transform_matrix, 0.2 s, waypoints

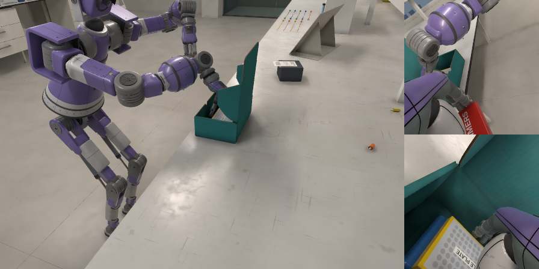R 645 -13 936, 0 -24 -97, 100 0 0, 96, tips 15 -9 124, 21 103 125, 3 103 126, -12 104 121. L 386 229 1068, -3 6 -100, -47 88 7, 71, tips 14 -9 125, 21 -96 127, 4 -93 125, -13 -93 122. Base. Camera 920 -931 1479, -31 77 -55, 93 36 -2
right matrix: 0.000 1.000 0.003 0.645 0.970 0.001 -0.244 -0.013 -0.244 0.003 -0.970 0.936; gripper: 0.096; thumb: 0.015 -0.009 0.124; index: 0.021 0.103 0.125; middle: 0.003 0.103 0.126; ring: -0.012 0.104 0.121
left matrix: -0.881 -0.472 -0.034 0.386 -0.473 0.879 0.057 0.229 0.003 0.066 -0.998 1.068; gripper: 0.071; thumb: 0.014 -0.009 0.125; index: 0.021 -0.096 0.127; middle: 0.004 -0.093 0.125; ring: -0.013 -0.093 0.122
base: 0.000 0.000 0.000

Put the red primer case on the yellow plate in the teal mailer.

right matrix: 0.000 1.000 0.003 0.645 0.970 0.001 -0.244 -0.013 -0.244 0.003 -0.970 0.952; index: 0.021 0.103 0.126; middle: 0.004 0.103 0.126; ring: -0.012 0.104 0.122
left gripper: 0.056; thumb: 0.013 -0.030 0.123; index: 0.020 -0.092 0.128; middle: 0.005 -0.083 0.124; ring: -0.013 -0.088 0.123
